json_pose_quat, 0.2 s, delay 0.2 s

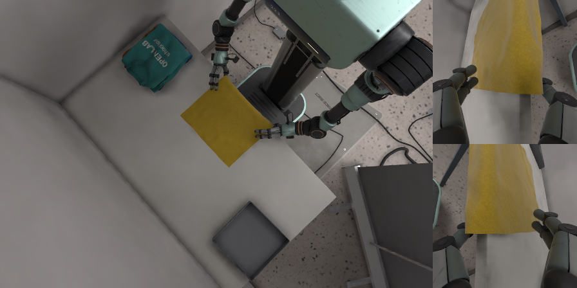R 236 -171 -2, 63 61 -48, 60 0 80, 96, tips 0 -57 145, 12 56 146, -12 56 147. L 234 108 -4, 63 -61 -47, -60 0 -80, 95, tips 0 57 146, 12 -56 147, -12 -55 147. Base. Camera 524 115 1322, -7 -7 -99, -74 67 0
{"right": {"position": [0.236, -0.171, -0.002], "rotation": [0.093, 0.495, 0.702, 0.504], "gripper": 0.096, "thumb": [0.000, -0.057, 0.145], "index": [0.012, 0.056, 0.146], "middle": [-0.012, 0.056, 0.147]}, "left": {"position": [0.234, 0.108, -0.004], "rotation": [0.093, -0.497, 0.700, -0.504], "gripper": 0.095, "thumb": [0.000, 0.057, 0.146], "index": [0.012, -0.056, 0.147], "middle": [-0.012, -0.055, 0.147]}, "base": [0.000, 0.000, 0.000]}

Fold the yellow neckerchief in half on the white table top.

{"right": {"position": [0.220, -0.171, 0.006], "middle": [-0.012, 0.056, 0.146]}, "left": {"position": [0.217, 0.107, 0.005], "rotation": [0.094, -0.497, 0.700, -0.505], "thumb": [0.000, 0.056, 0.146], "index": [0.012, -0.055, 0.147]}}
